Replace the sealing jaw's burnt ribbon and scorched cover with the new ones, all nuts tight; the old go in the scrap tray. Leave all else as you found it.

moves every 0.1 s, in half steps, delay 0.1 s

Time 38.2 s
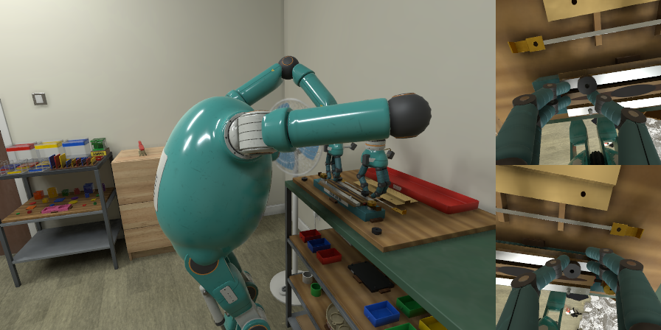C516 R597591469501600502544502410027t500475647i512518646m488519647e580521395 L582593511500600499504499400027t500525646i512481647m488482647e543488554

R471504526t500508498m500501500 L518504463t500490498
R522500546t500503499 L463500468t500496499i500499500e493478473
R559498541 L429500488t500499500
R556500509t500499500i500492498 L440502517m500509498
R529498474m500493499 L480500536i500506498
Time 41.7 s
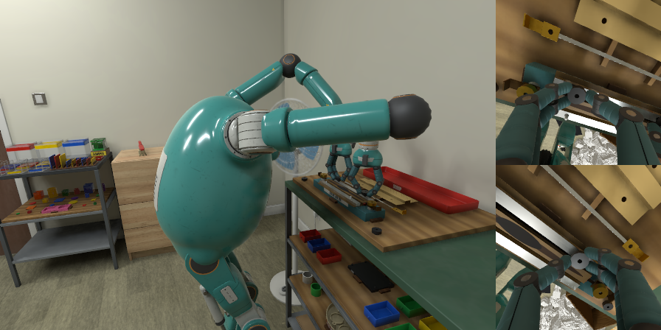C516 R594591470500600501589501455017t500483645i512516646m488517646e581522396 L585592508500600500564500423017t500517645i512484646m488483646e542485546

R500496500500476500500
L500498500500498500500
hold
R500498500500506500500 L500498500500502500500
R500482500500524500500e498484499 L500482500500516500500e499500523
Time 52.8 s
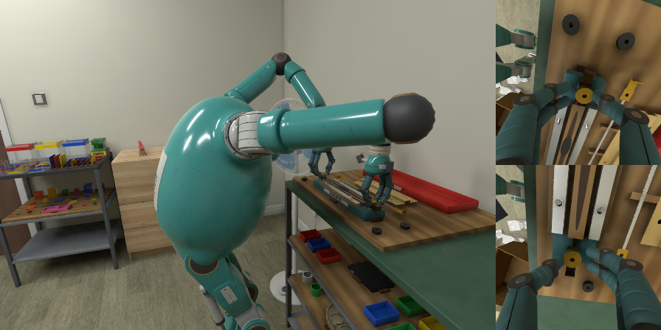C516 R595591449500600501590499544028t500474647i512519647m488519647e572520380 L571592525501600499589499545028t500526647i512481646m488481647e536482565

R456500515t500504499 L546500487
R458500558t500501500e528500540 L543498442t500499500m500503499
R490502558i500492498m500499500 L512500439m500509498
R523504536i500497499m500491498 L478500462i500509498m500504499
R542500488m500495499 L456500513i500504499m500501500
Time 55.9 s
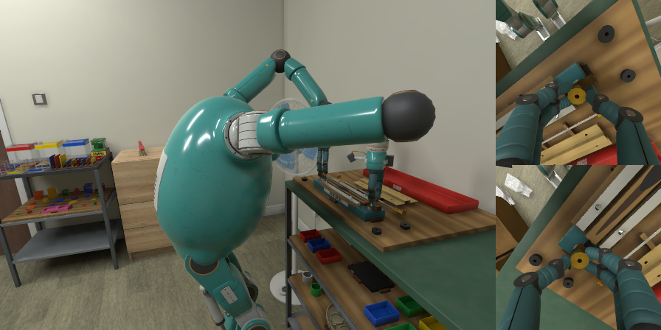C516 R592586450501600502558498581017t500483645i512517647m488515646e569517377 L574587525500600499558500581017t500517645i512483647m488484646e533482569

R518500430500544502500 L482500568500614500500
R521500419500544502500 L480500579500614500500
R523500416500542500500 L479502581500612500500e453528579
R521506419498542500500 L478508579500614500500e453524567
R515530437498542500500 L482530562500614500500e473532548
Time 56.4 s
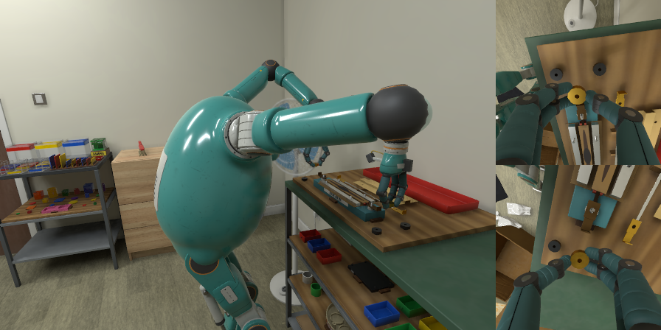C516 R597586431500600502584499554017t500483645i512517647m488515646e559516367 L569587543500600499600500498017t500517645i512483647m488484646e524488588

R510554458500544498500 L490552542502614500500
R507562480500544498500 L497562519502614500500
R502558493500540500500e510510506 L499558506500610500500
R500544500500530500500e510510506 L500542500500580500500
R500526502500518500500e507508504 L500528500500548500500
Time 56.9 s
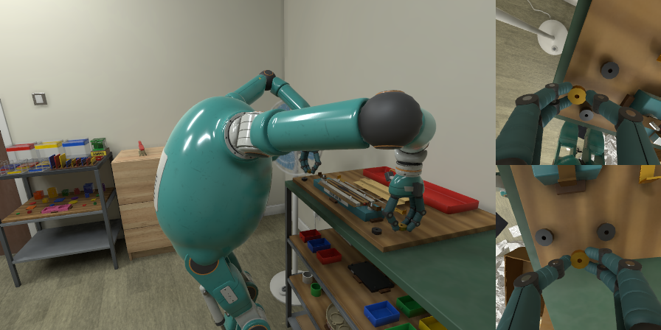C516 R600600421500600501599499514017t500483645i512517647m488515646e557519364 L566601553499600500540500408017t500517645i512483647m488484646e523500596

R498514500500508500500 L500514498500522500500
L500502500500506498500
hold
hold
Rt500512495i500489496m500492497 L500498500t500488496i500510497m500509497
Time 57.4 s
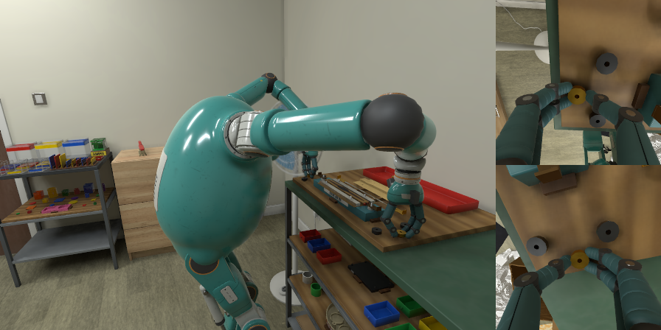C516 R600602422501600501600499508017t500483645i512517647m488515646e557519364 L566604553500600500525500403017t500517645i512483647m488484646e524501597

R500498500t500504499i500496499m500497499 Lt500496499i500503499m500503499
Rt500499500i500501500m500501500 Lt500501500i500499500m500499500
R500498500t500498500i500502500m500502500 L500498500t500502500i500498500m500498500
R500498500t500497500i500503500m500503500 L500496500t500503500i500497500m500497500
R500494500t500496500i500504500m500504500 L500492500t500504500i500496500m500496500
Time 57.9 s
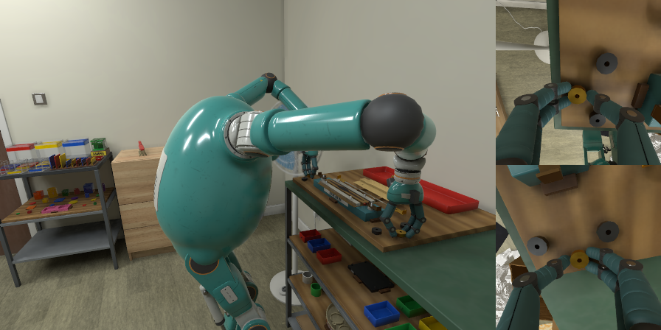C516 R600602422501600501600499508022t500480646i512520647m488518646e557519364 L566603553500600500525500403022t500520646i512481647m488482647e524501597

R500476500t500488500i500511500m500513500 L500476500t500512500i500488500m500487500
R500460500t500481500i500519500m500520500 L500462500500502500500t500519500i500481500m500480500
R500460500t500475500i500525500m500526500 L500462498500508500500t500525500i500475500m500474500
R500470500500498500500t500473500i500528500m500528500 L500470500500514500500t500527500i500473500m500472500
R500472500501494498500t500472500i500528500m500529500 L500472500500524500500t500526499i500472499m500472499
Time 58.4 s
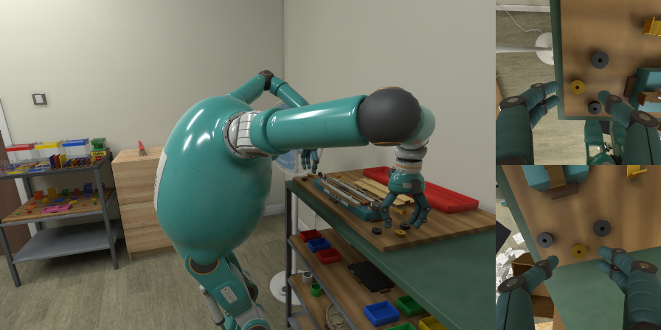C516 R600594421501600501600499508073t500454646i512544648m488544647e555517363 L566595553500600500520500402073t500546646i512456648m488456647e520498598

R501468504501494498500i500520499 L501468498501534498500t500519499m500480499e488484503
R499468515501494498500t500489499i500511499 L507470486501540496500e499486494
R498476527501494498500 L513476476501540498500e509492487
R501486537500494498500 L517486469501538498500e520494481
R502494541500492498500 L520494464501538498500
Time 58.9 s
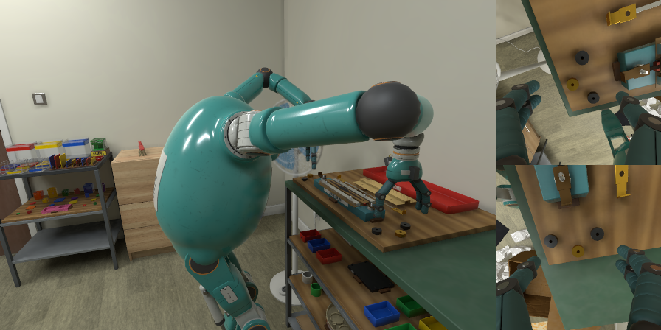C516 R600587427503600502599496515112t500435646i512564647m488564647e556515364 L569588548503600500484501401111t500564645i512437646m488437646e521495595

R500498541501492498500 L520498464501538498500
R500500541501494498500 L520500462501538498500
R500500541501494496500 L520500464503538497500
R500500541501494496500 L520500464503536497500
R498500544501494498500 L520500462501538498500
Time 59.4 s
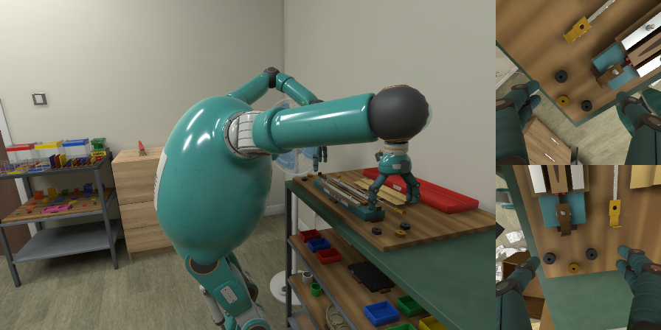C516 R600586438506600503598493521112t500435645i512564647m488564647e563517370 L574588538506600502450504414111t500565645i512437646m488436646e529496589

R500500541501494498500 L520500464501538498500e524502473
R500500541501492498500e523500527 L520500464503538497500e524500472
R500500541501492498500 L518500465503538495500e522504474
R500500541501494496500 L518500465503538497500e521502474
R499502539499494496500 L519500467503538497500
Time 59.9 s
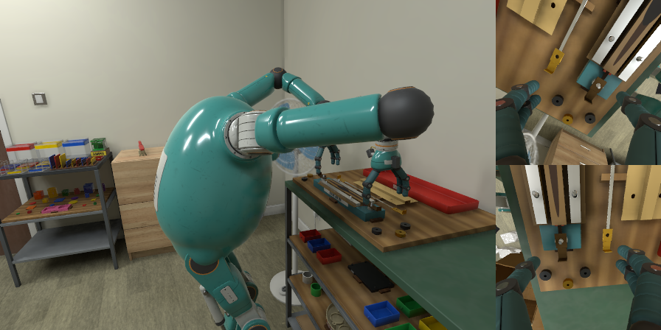C516 R599587450508600505596491527112t500435645i512564647m488564647e569518377 L580588528509600502422508438111t500565645i512437646m488436646e535497581

R500500535500494498500 L517500469503538497500
R499502531501494498500 L514504472503538497500
R500502527501494496500 L513502476503536497500
R499504521501494496500 L510504481503538497500
R499508513501494498500 L506508490503538497500
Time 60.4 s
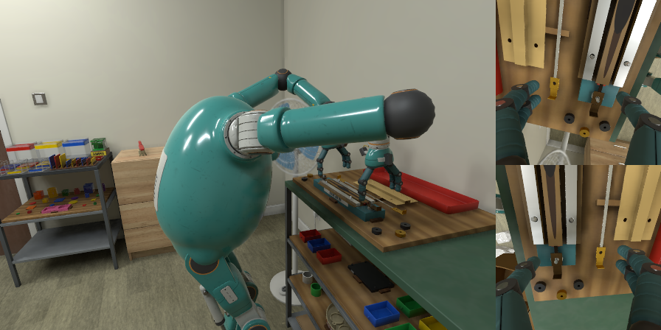C516 R599587458511599505594487533112t500435645i512564647m488564647e574519383 L584588521512599502405512470111t500565645i512437646m488436646e540499577

R499510504501494498500 L503508495505534497500
R500506500500496498500 L500506498504522499500
hold
hold
hold
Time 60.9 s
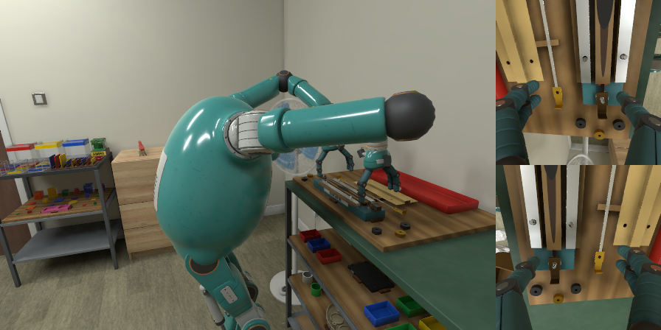C516 R599588459512599506593486535112t500435645i512564647m488564647e574520383 L584590520513599502402513487111t500565645i512437646m488436646e540500576

R499510502 L500510498
R499520502 L501518496
R499522502 L501522496
R501518504 L501518498e506504492
R499512504 L501510498
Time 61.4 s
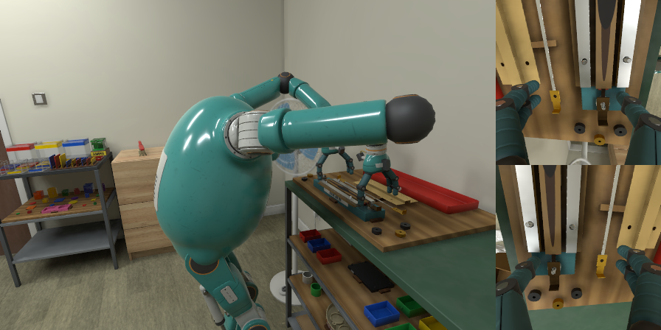C516 R599592459512599506593486535112t500435645i512564647m488564647e574521384 L584593520513599502402513487111t500565645i512437646m488436646e541502576

R499506504 L501504494
R498502507 L502502491
R498502509 L502502491
R498502509 L502500493
R498502509 L502500493
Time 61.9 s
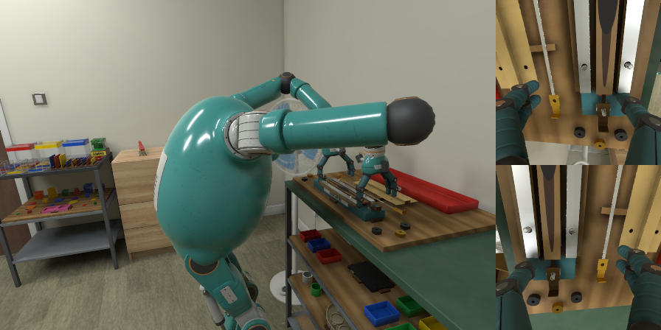C516 R599593461512599505592487536113t500434645i512564647m488564647e576522385 L585594518513599502402513487112t500565645i512437646m488436646e543502574

R498502509502500500500
hold
Rt500501501
Rt500502501
R498500507
R498494507 L501494496
R498488507 L501486496
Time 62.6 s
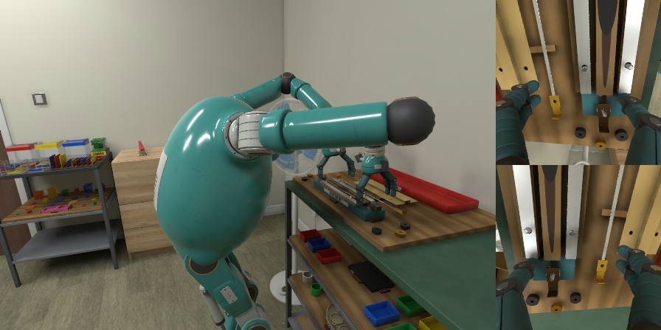C516 R599593461512599505592487537113t500434645i512564647m488564647e576522386 L585594518512599502402513488112t500566645i512437646m488436646e543503573

R499476504t500502500 L501474494
R499470504t500502500 L501468494t500500501
R499474504t500502500e499484502 L501472494
R499480506e499484502 L501480496t500500501
R498488507 L501488496
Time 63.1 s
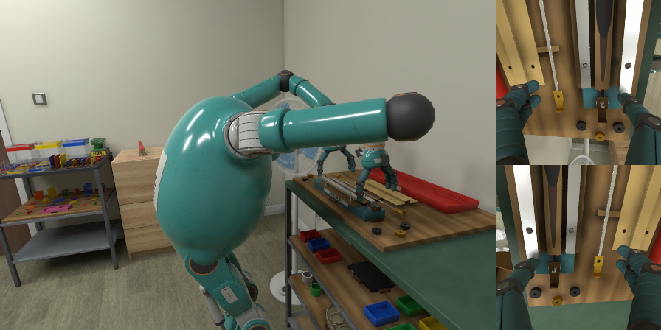C516 R599588461512599506592486537112t500435645i512564647m488564647e575520385 L585589518513599503402513488113t500567645i512437646m488436646e541500574

hold
hold
Lt500498500
R497498505 L499498494
R486498501 L487498491t500497500
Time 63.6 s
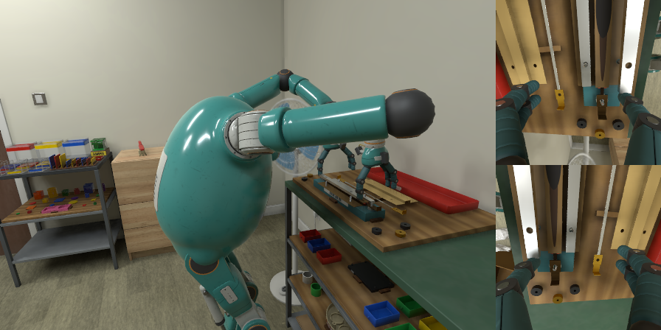C516 R599587461512599506592486537112t500435645i512564647m488564647e575519385 L585588518513599503402513488114t500567646i512437646m488436646e541499574

R475498498 L476498487
R466500496t500501500 L470500485
R464504494 L468504485
R475514498 L476514487
R486526501t500501500 L489526490t500498500
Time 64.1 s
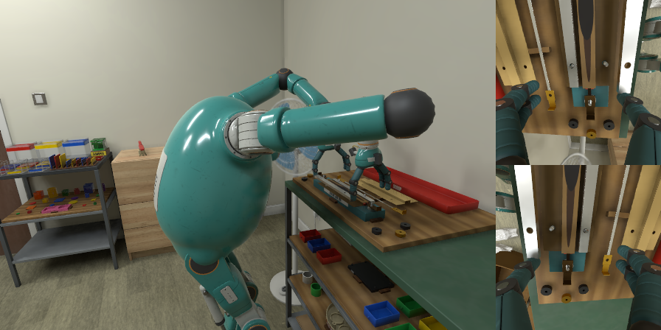C516 R592587459513599506592486537112t500435645i512564647m488564647e573518383 L579588516513599503402513489112t500566645i512437646m488436646e540498575

R493540504 L496540493e512514491
R497548505 L499546494e514518488
R499544504 L501542494
R499532504 L502532493498498499500
R497524505 L501524494t500499501
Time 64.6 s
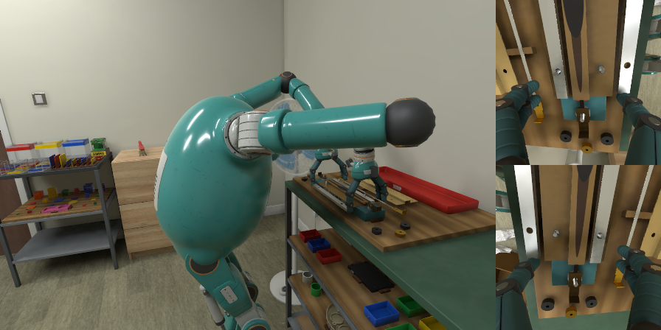C516 R591597459513599506592486537112t500435645i512564647m488564647e574523383 L577598516513599503402513488111t500565645i512437646m488436646e543502573

R499510504t500501501 L501510498
R502504500 L499504502
R502498491 L498498509
R503488489 L498488511t500499500
R504480491 L498478509
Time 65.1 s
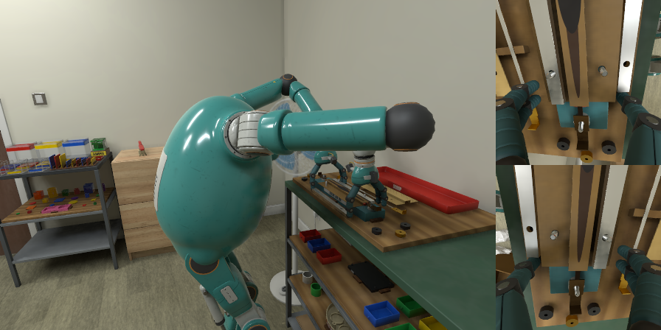C516 R591600458512599506592486536112t500435646i512564647m488564647e574525382 L577601516513599502402513488111t500564646i512437646m488436646e543504574

R502484493500502500500t500499500 L497484505t500501499
hold
R500500500
hold
R500496500 L500496500
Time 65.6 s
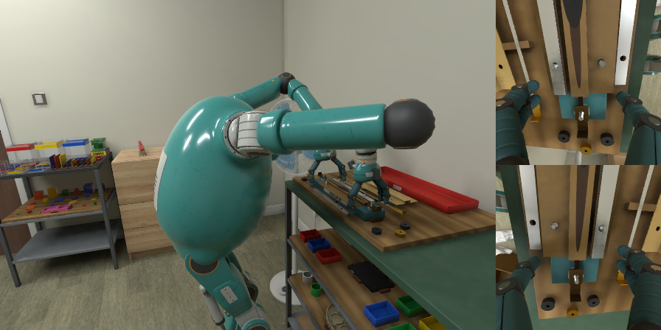C516 R591598457512599506593486535112t500435646i512564647m488564647e573523381 L576599518513599502402513488112t500565645i512437646m488436646e542503575

R500478500 L500478500
R502460501 L504458501
R520452507 L522450505
R546454511 L545456514
R574472517e517490527 L571474520e503502495
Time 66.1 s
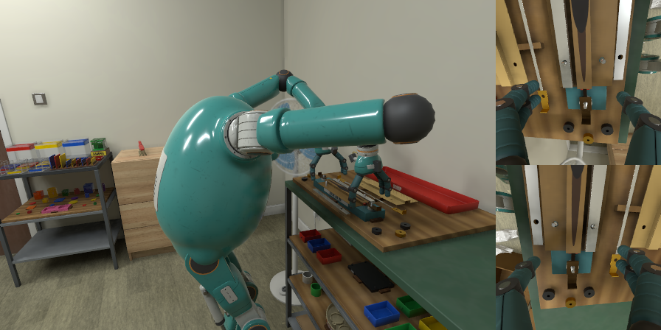C516 R593590457512599506593486535112t500435646i512564647m488564647e572520381 L578591518513599502402513487112t500565645i512437646m488436646e540499576

R590492521e524500537 L588494524e515516486
R577508518 L575508521
R550512512 L548512513
R524510504 L522510507
hold
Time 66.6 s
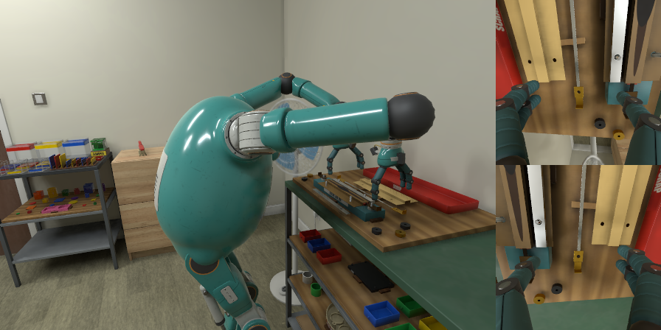C516 R612588462512599506593487535112t500435646i512564647m488564647e578521389 L597589524513599502402513487112t500565645i512437646m488436646e543504574

hold
hold
R499510502 L500510498
R497520505 L501518498
R497522505 L501522498
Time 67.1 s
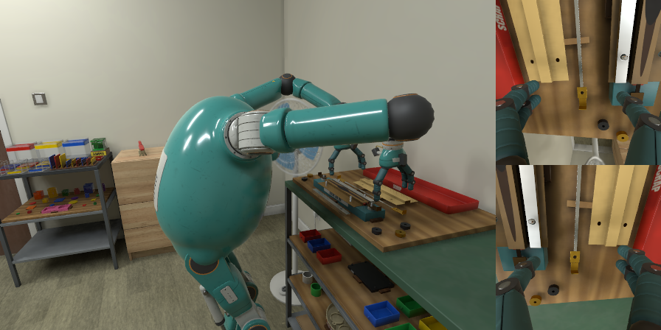C516 R613589462512599506593486535112t500435646i512564647m488564647e578521389 L597590524513599502402513488112t500565645i512437646m488436646e543504574

R499518502 L501518498
R499510504 L501512496
R499506506 L501506494
R498504509 L502502491
R498504509t500501500 L502502491
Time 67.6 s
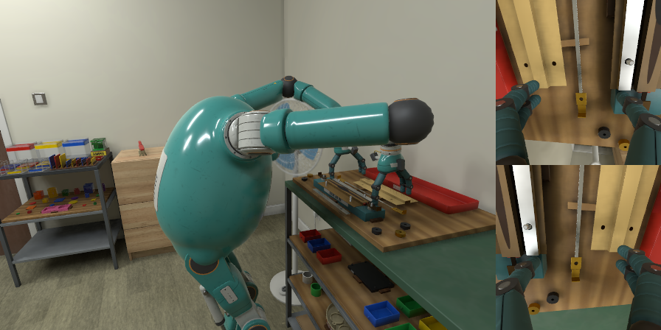C516 R612593463512599506593487535113t500434646i512564647m488564647e579523391 L598594522513599502402513487112t500565645i512437646m488436646e545506572

R498504509 L502502491
R498502509
Rt500502500 L501500494t500499501
R498502507
hold
